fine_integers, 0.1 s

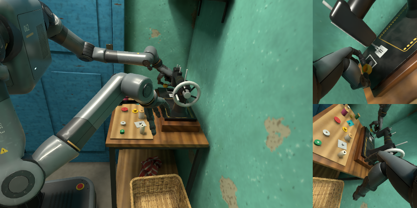R 520 -124 135, 31 -16 -94, 49 87 1, 96, tips 17 -13 122, 29 106 123, 6 107 125, -18 107 121. L 692 307 93, 9 15 -98, -96 27 -5, 14, tips 17 -25 108, 26 -66 109, 6 -44 66, -13 -42 58. Base. Camera 332 -662 548, 26 82 -50, 96 -25 10
51961,-12432,13453,7134,27024,-1168,9600,1692,-1274,12193,2906,10599,12349,560,10703,12460,-1798,10684,12107,69185,30673,9267,-18048,23661,969,1350,1689,-2497,10782,2569,-6583,10874,560,-4411,6609,-1341,-4166,5815,0,0,0

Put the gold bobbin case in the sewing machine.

51946,-12455,13459,7134,27031,-1158,9600,1682,-1267,12195,2905,10593,12351,560,10697,12462,-1797,10676,12109,72273,29933,8448,-17367,24026,805,0,1757,-2755,10654,2572,-6125,10685,560,-4413,6599,-1327,-4170,5807,0,0,4
